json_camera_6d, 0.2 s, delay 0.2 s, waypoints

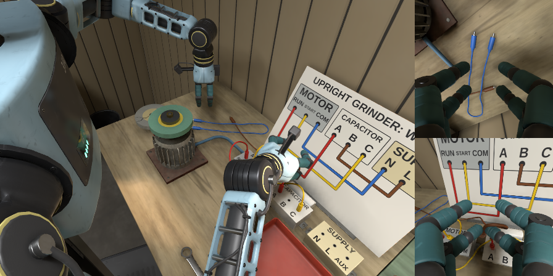R 198 39 610, 58 -14 80, 72 56 -42, 29, tips 19 -22 131, 19 22 131, -19 9 128, -19 -9 128. L -10 -135 872, 1 70 71, 0 -71 70, 35, tips 19 26 131, 19 -25 131, -19 -25 132, -19 26 131. Base. Camera 1453, -2 -70 -72
{"right": {"position": [0.198, 0.039, 0.610], "rotation": [0.393, -0.817, -0.421, 0.716, 0.559, -0.418], "gripper": 0.029, "thumb": [0.019, -0.022, 0.131], "index": [0.019, 0.022, 0.131], "middle": [-0.019, 0.009, 0.128], "ring": [-0.019, -0.009, 0.128]}, "left": {"position": [-0.010, -0.135, 0.872], "rotation": [-1.000, 0.007, 0.008, 0.001, -0.714, 0.700], "gripper": 0.035, "thumb": [0.019, 0.026, 0.131], "index": [0.019, -0.025, 0.131], "middle": [-0.019, -0.025, 0.132], "ring": [-0.019, 0.026, 0.131]}, "base": [0.000, 0.000, 0.000]}

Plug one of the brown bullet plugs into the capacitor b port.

{"right": {"position": [0.231, 0.083, 0.619], "rotation": [0.326, -0.847, -0.421, 0.628, 0.526, -0.574], "gripper": 0.029, "thumb": [0.019, -0.022, 0.131], "index": [0.019, 0.023, 0.131], "middle": [-0.019, -0.005, 0.121], "ring": [-0.019, 0.005, 0.120]}, "left": {"position": [-0.017, -0.122, 0.910], "rotation": [-1.000, 0.003, -0.001, -0.003, -0.715, 0.699], "gripper": 0.035, "thumb": [0.019, 0.026, 0.131], "index": [0.019, -0.026, 0.131], "middle": [-0.019, -0.026, 0.132], "ring": [-0.019, 0.026, 0.131]}, "base": [0.000, 0.000, 0.000]}
